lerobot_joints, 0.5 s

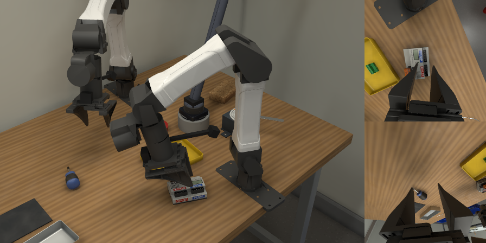R joints 45 9 98 59 90 1, 295 -68 105, 18 17 -97, -70 72 0, 58. L joints 27 2 119 73 93 -13, 218 240 69, -19 16 -97, 65 76 0, 34. Camera 747 864 812, -52 -64 -57, -78 63 0
{"right_j1.pos": 44.6, "right_j2.pos": 8.6, "right_j3.pos": 98.2, "right_j4.pos": 58.6, "right_j5.pos": 90.3, "right_j6.pos": 0.5, "right_grip.pos": 77, "left_j1.pos": 27.1, "left_j2.pos": 1.6, "left_j3.pos": 119.3, "left_j4.pos": 73.1, "left_j5.pos": 93.1, "left_j6.pos": -12.8, "left_grip.pos": 46}

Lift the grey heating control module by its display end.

{"right_j1.pos": 44.6, "right_j2.pos": 8.6, "right_j3.pos": 98.2, "right_j4.pos": 58.6, "right_j5.pos": 90.3, "right_j6.pos": 0.5, "right_grip.pos": 77, "left_j1.pos": 25.8, "left_j2.pos": -3.6, "left_j3.pos": 124.3, "left_j4.pos": 71.5, "left_j5.pos": 90.4, "left_j6.pos": -1.3, "left_grip.pos": 79}
